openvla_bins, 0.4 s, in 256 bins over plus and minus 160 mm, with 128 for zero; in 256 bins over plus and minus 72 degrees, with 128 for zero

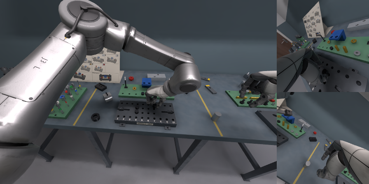R 412 27 398, 1 76 65, 9 -64 76, 20, tips 14 25 134, 17 75 135, 7 47 80, -11 43 71. L 82 65 538, 1 76 65, 82 36 -44, 6, tips 16 -34 134, 17 -65 136, 8 -49 68, -11 -46 60. Base. Head 5 40. Camera 464, 0 -76 -65

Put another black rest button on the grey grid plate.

128 128 128 128 128 128 48 128 128 128 128 128 128 128 128 128 128 128 128 128 132 131 128 128 128 0 127 128 129 128 128 128 128 128 128 128 128 128 128 128 128 128 128
